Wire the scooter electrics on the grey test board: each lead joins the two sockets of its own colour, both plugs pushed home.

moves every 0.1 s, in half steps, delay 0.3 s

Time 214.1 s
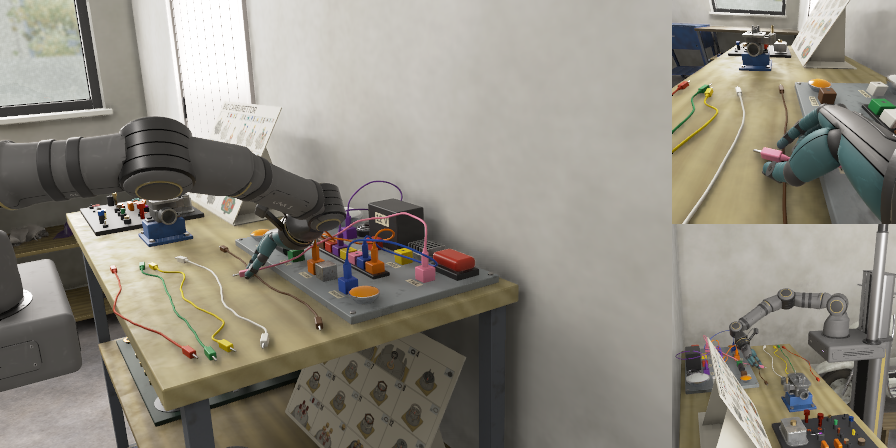C515 R459592517433574494491500600012t513522605i513557605m505536562e446528441

Ri500494500
Rt499505500i500494500
Rt500505500i501494500
Rt500505500i501493500
Rt499506499i501493499
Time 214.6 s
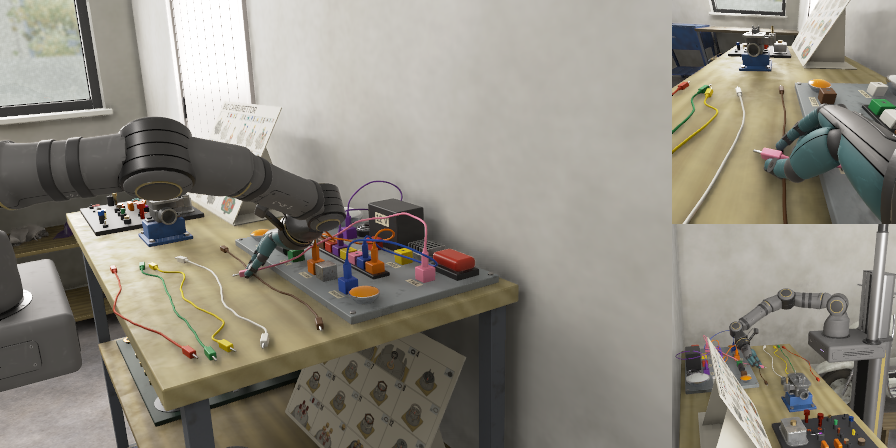C515 R458592517433574494491500600005t513527605i513553606m505536562e446528441

hold
Rt500511497i502488496m500500498
Rt501516495i503484494m500500497
Rt501517494i503483493
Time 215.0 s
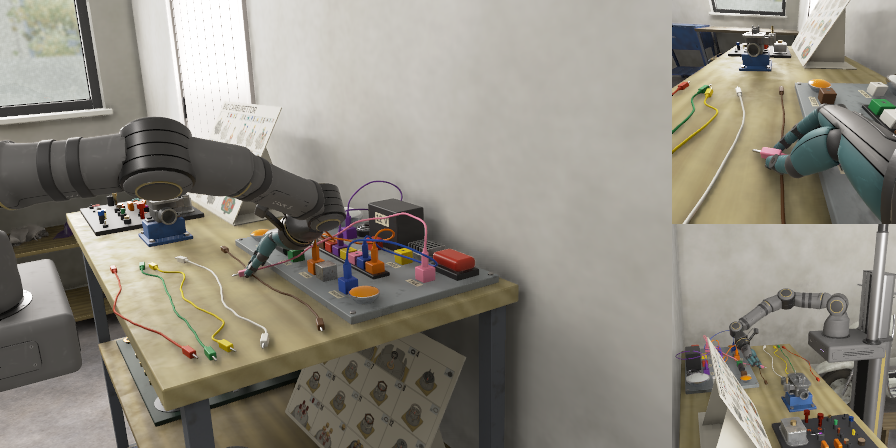C515 R458592517433574494491500600001t514530605i513549607m505536562e446528441

Rm500500497
Rt500516494i500483493m500500497
hold
hold
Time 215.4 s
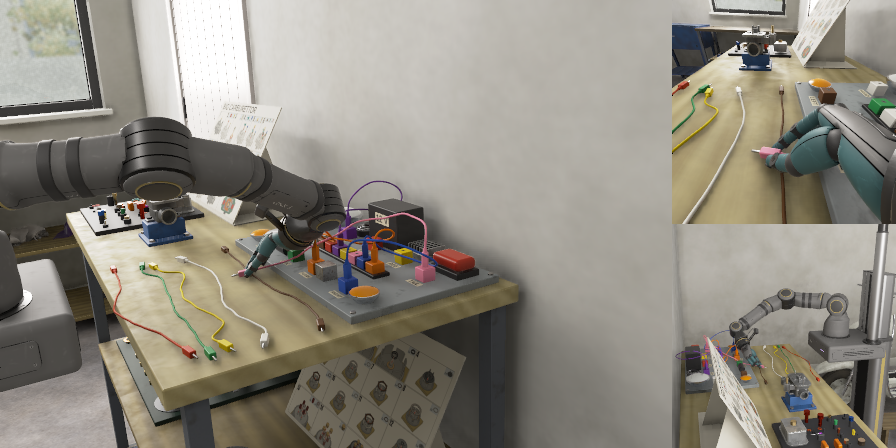C515 R459592517433574494491500600000t514531605i517548606m505536560e446528441

R502498499m500500497
R502490499
R502476499499502498500
R502458499498502494500t500512496i502488496m500500498
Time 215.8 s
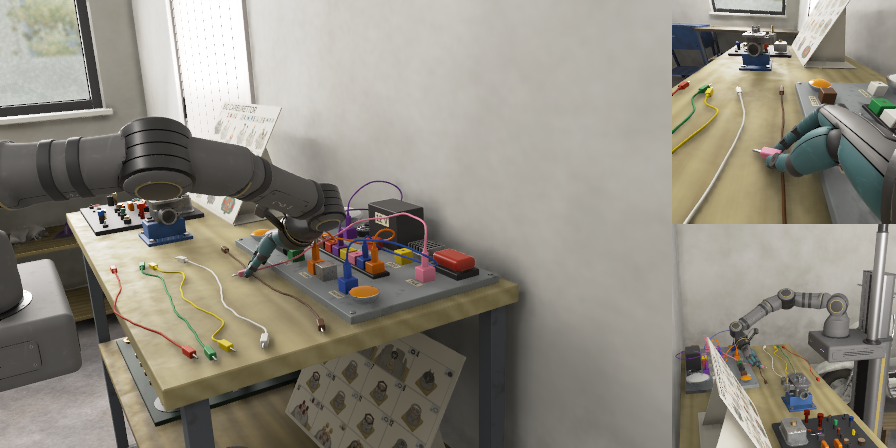C515 R458592517433574494491500600000t514531605i513548606m506536557e446528441

R504434499497506484500t500508497i501491497m500501498
R506416498493510473500m500501499
R509404497490514465500m500501501
R514400497489516462500t501511497i502489497m500500501
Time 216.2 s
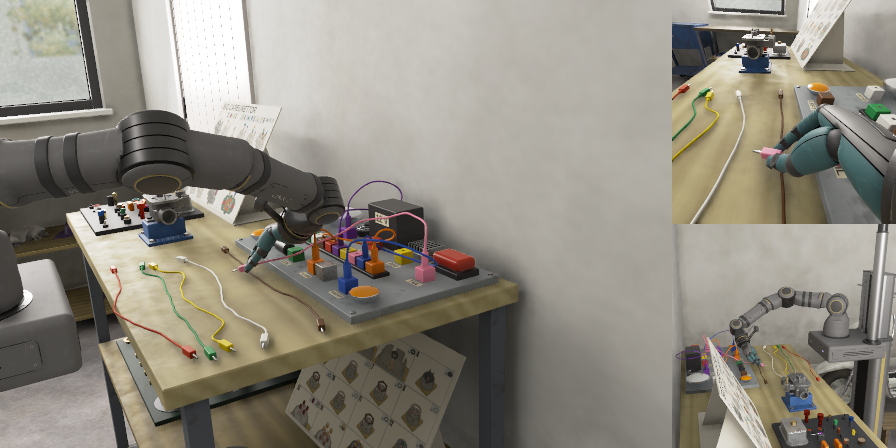C515 R459587517435576494492501600000t513531605i513548606m506537554e445522438

R518400498489516462500t501512496i502488496
R525400498489516462500t501513496i502487495m500500499
R529402498489516462500t501514495i502485494
R535406498488516460500t502516495i503484494
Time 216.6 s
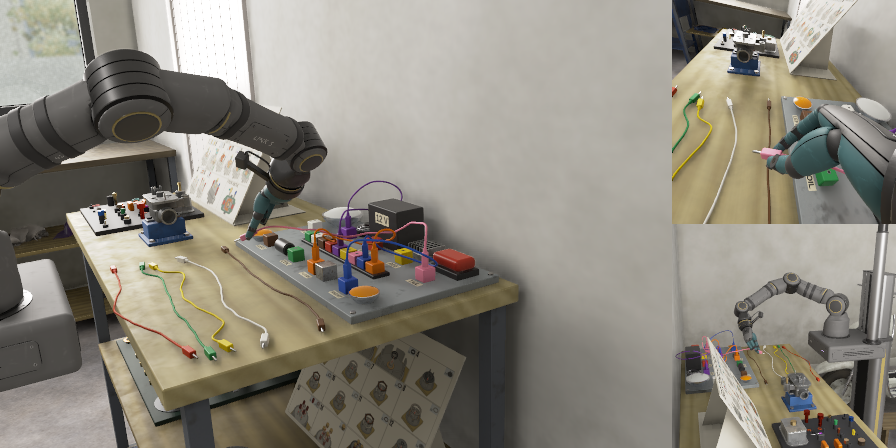C515 R462570516453588494502508600000t513530605i513548606m506538554e438501434

R542410498488516460500t501512496i502489496
R549414496489516462500t501509497i502491497
R560424496489516462500i501491497m500500501
R570436495488518460500
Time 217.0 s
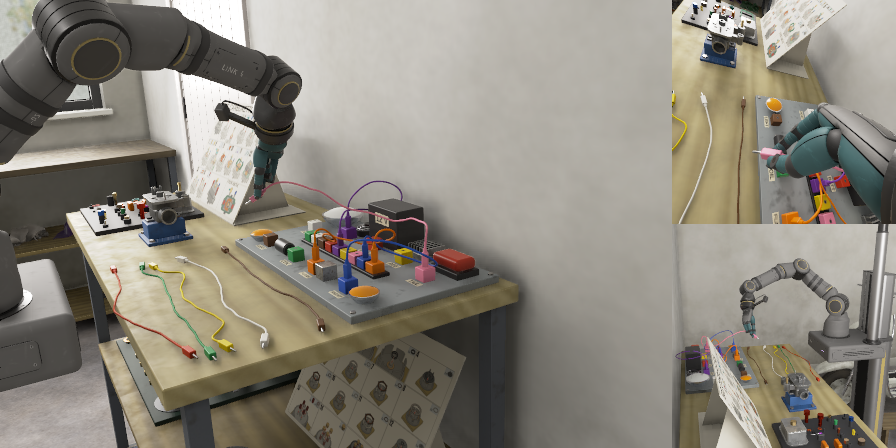C515 R468552516477597491516513598000t513531605i513548606m506538553e428486435

R579456496488518460500
R587480493490516459500t501510497i502489497
R587512493488516460500t501512497i502488496
R581542495488516460500t501513496i502486495m500500499
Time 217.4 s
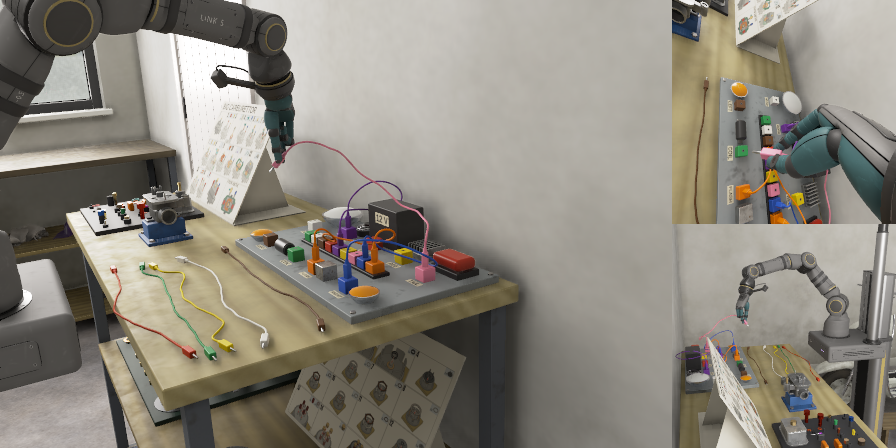C515 R481538515501599485530514594000t513530605i513548606m506538554e422481440

R566566496488516460500t502515495i502485494e505510532
R554584496488516460500t502516494i503484494e499508540
R539594497487516458500t502517494e490508556
R530600500488516460500
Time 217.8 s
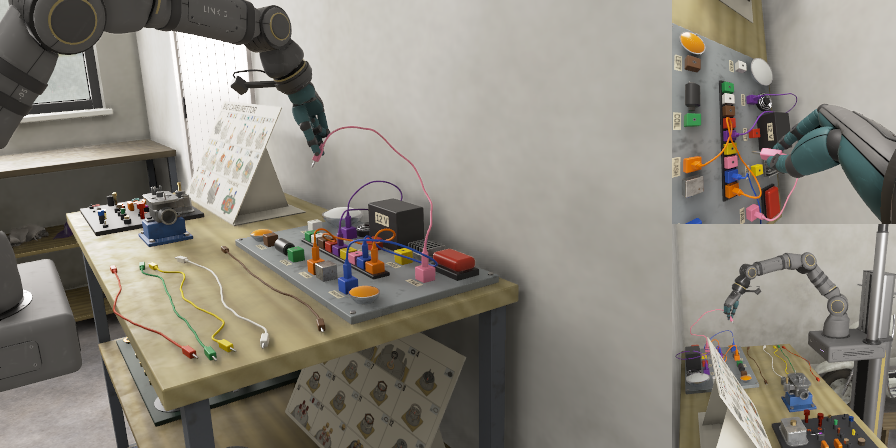C515 R497541514524594476543511589000t513530605i513548606m506538554e423483446

R517602500489514462500i500483493
R511596500490514465500t504515495
R504580501494508477500
R502562499498504488500t506516494
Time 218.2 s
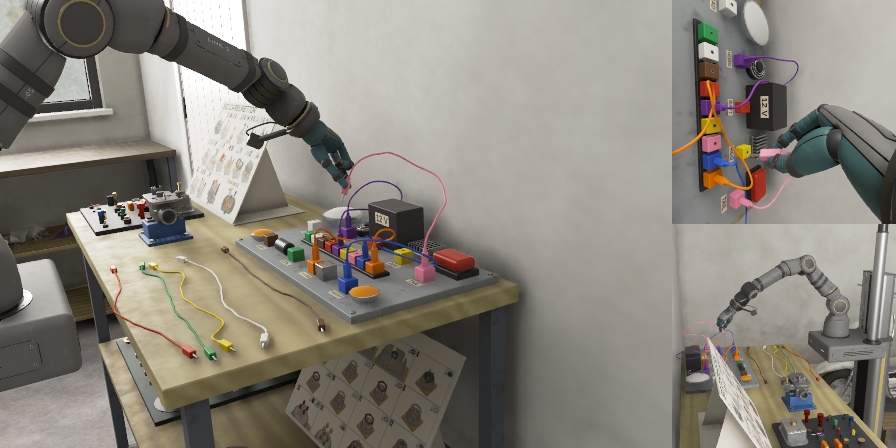C515 R505558513544583466555505583000t511532605i517548607m506538553e420485458

R501542497t505514495i502486495m500500499
R499526498499500498500t503510497i501490497
R499512498t501509497i501492497m500500501
hold
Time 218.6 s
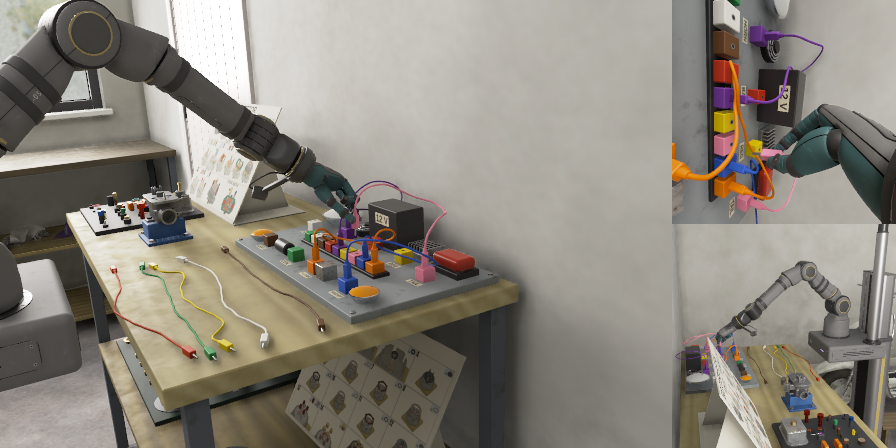C515 R507571514553575461560500580000t513530605i513548606m506538553e418490469

hold
hold
hold
hold
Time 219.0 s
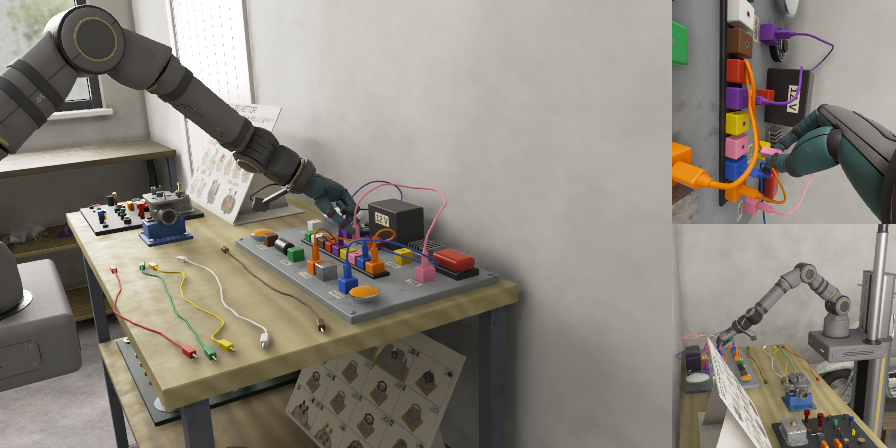C515 R506574514554575461559500580000t514530605i513549606m506538554e418491469

hold
R499502498
R499504498502500499500
R497510497503500497500
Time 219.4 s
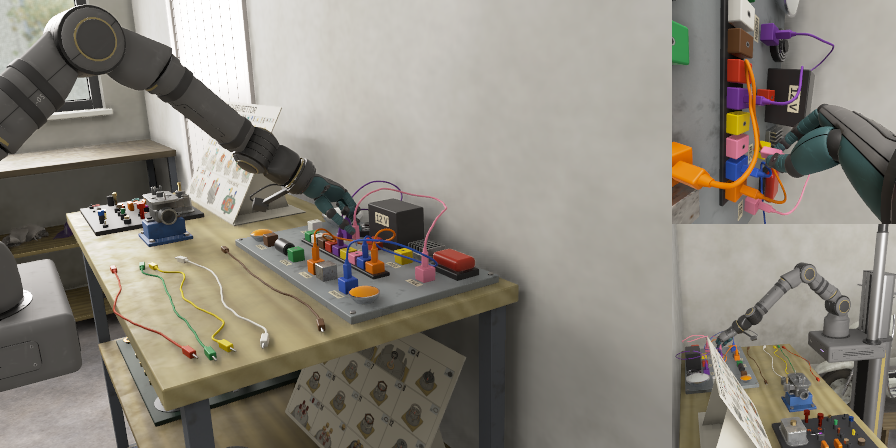C515 R506574514554575461559500580000t514531605i513549606m506538554e418491469

R497512497504500494500
R499512496
R499510498503500497500
R502508499502500499500t499508498i501490497m500500501
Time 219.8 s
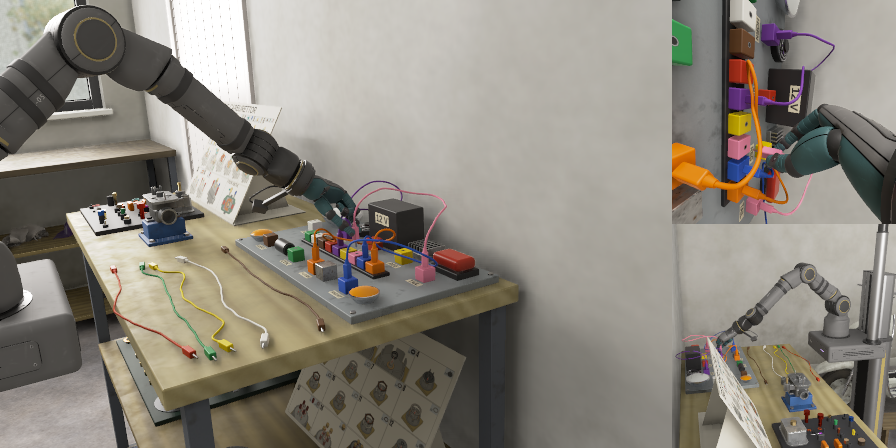C515 R506575513555574461559498580000t514531605i513549606m506538554e418491470

R504506499
R506504498
R504504499
R502506499
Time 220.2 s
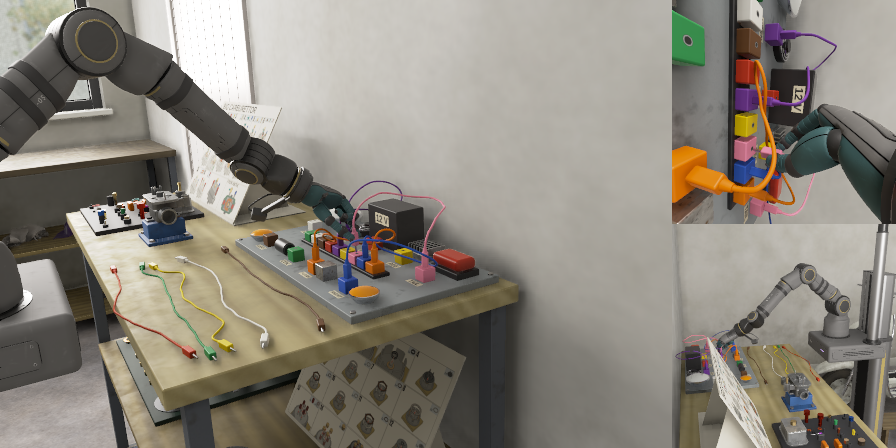C515 R506577513556574463559496580000t514530605i513549606m506538554e419492470

R502508499
R501508497
hold
Rt502511497i502489497
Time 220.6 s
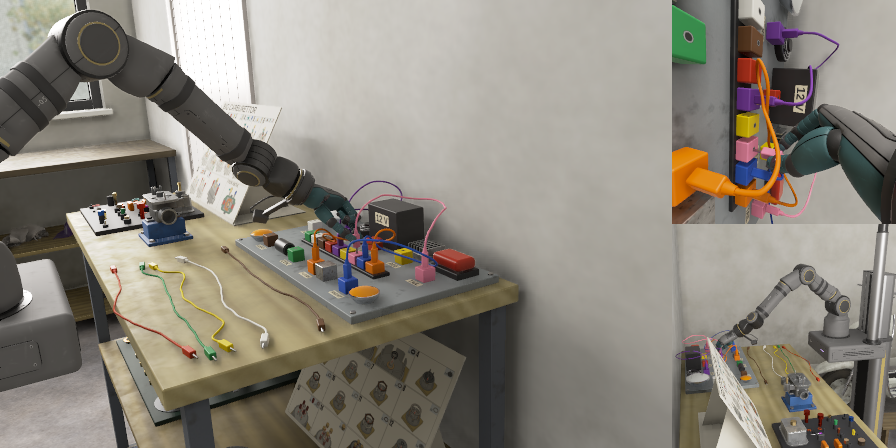C515 R506578513556574463559496580000t513530605i513548606m506538555e419493471

R499502498t502512496i502488496m500500499
Rt502513496i502486495m500500498
Rt503514495i503484494
Rt502515494i503483493
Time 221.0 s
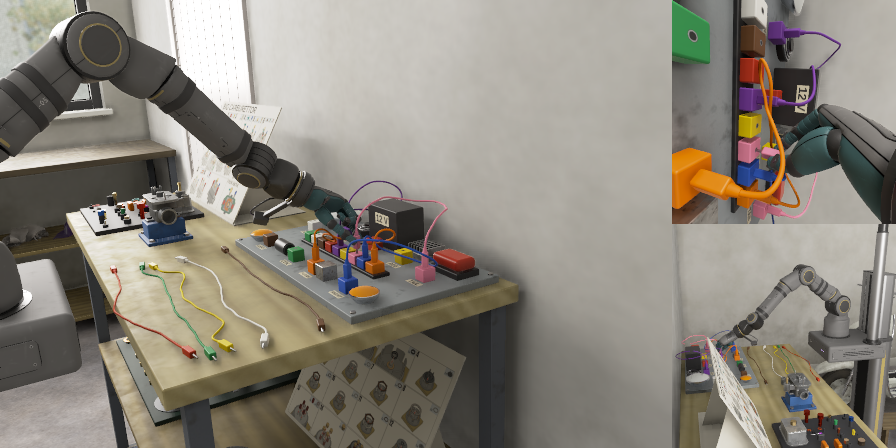C515 R507578513556574463559495580000t512531605i513549607m506538555e419493471

R501502497503500503500t503521491i504478490
R501502497508500510500t504529485i506471484
R503500497512500515500t504530485i506471484
R503500497513500519500
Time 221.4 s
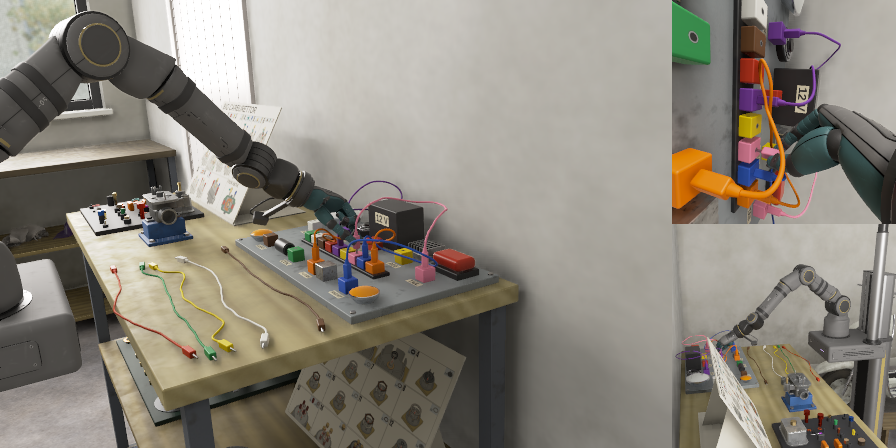C515 R506578513556574463559495580000t513531605i513548606m506538553e419493471

R504502499513500519500
R501510497
R499516498
R499520496
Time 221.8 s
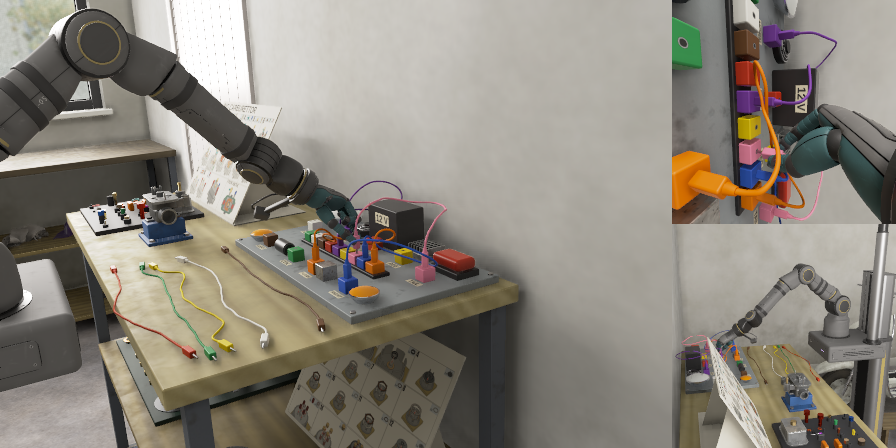C515 R507579513549581468560495580000t512532605i513548606m506538553e420492468

R499520496
R499522496
R499522496
R500520494
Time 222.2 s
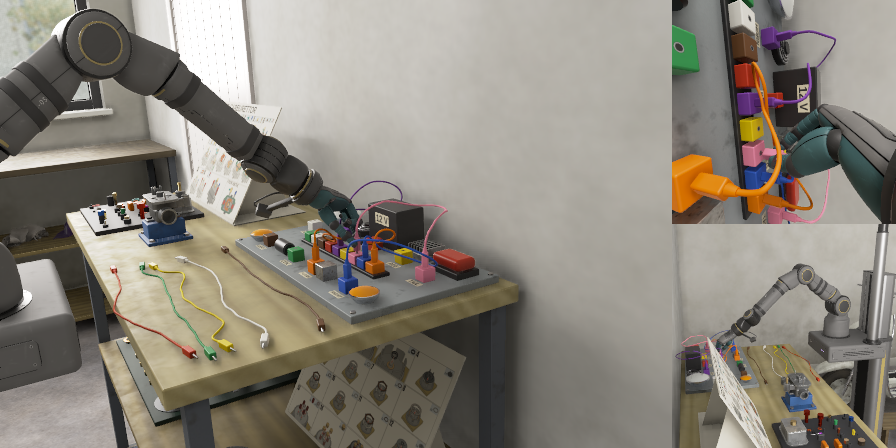C515 R507580513546583470560495580000t511532604i513548606m506538553e421493468

R500522494
R500524494
R502524493
R501524491
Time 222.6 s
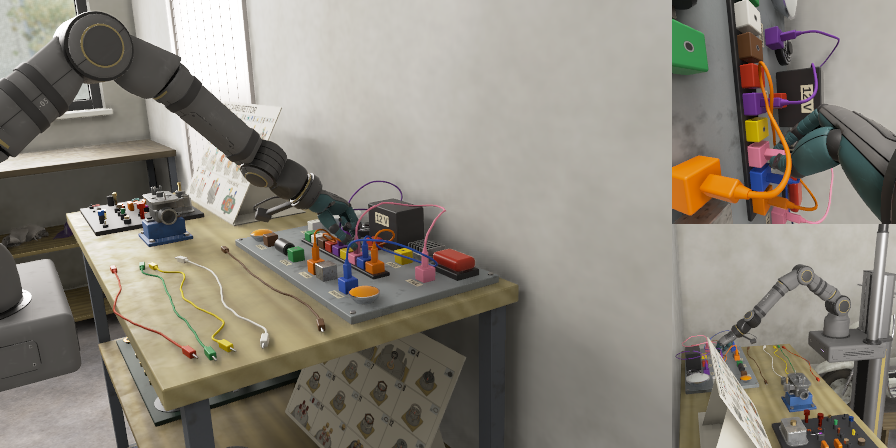C515 R506582513547583471560495580000t509533604i513549606m506538553e422493468

R502520493
R503514497
R504508501
R504500501
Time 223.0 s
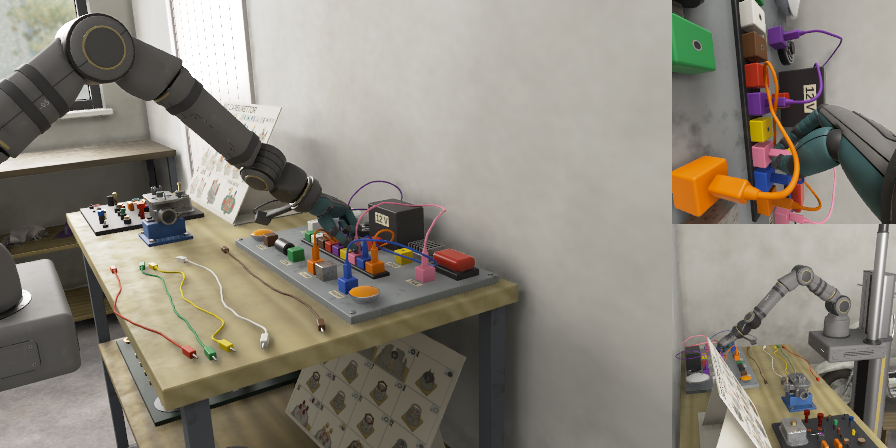C515 R506583513547583471560494580000t508534604i513549606m506538553e422494468

R504498501
hold
R502500499
hold
